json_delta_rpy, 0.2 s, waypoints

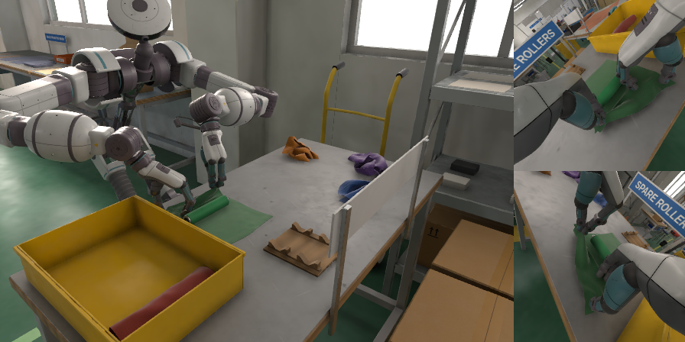R 694 -344 871, 0 0 -100, 82 57 0, 51, tips 21 22 153, 30 93 154, 6 94 154. L 722 -191 912, 0 0 -100, -90 43 0, 0, tips 20 -49 154, 29 -60 154, 6 -62 154. Base. Camera 1516 -961 1465, -56 71 -42, 78 62 1

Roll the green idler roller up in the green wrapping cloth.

{"right": {"position": {"x": -0.3, "y": -0.4, "z": -2.4}, "rotation": {"roll": -0.1, "pitch": 0.2, "yaw": 0.0}, "thumb": {"thumb_x": 0.2, "thumb_y": -0.1, "thumb_z": 0.0}, "index": {"index_x": 0.0, "index_y": 0.5, "index_z": 0.1}, "middle": {"middle_x": 0.0, "middle_y": 0.2, "middle_z": 0.0}}, "left": {"position": {"x": 0.3, "y": -0.1, "z": -0.4}, "thumb": {"thumb_x": 4.8, "thumb_y": -32.9, "thumb_z": -13.8}, "index": {"index_x": 0.0, "index_y": 19.0, "index_z": -8.6}, "middle": {"middle_x": 0.6, "middle_y": 9.7, "middle_z": -5.1}}, "base": {"forward": -0.2, "left": -0.1, "turn_left": 0.0}}
